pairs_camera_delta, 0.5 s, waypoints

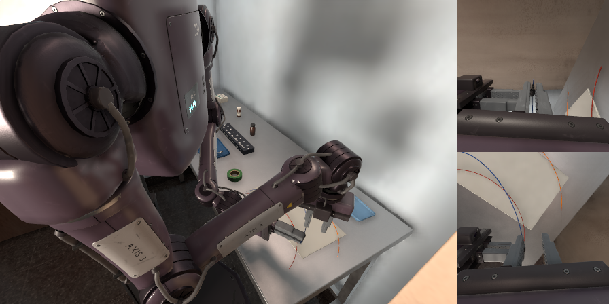R 221 182 553, 6 78 62, 90 22 -36, 29. L 180 216 557, 85 29 -45, 9 75 66, 8. Base. Camera 1407, -3 -82 -58

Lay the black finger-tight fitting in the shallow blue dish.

R: position x=+67 y=+17 z=-39 rotation rx=+0.1 ry=+0.0 rz=-0.1 grip=+20 | L: position x=+14 y=-7 z=+8 rotation rx=+2.2 ry=-5.0 rz=+2.6 grip=-8 | base forward=+0 left=+0 turn_left=+0.0
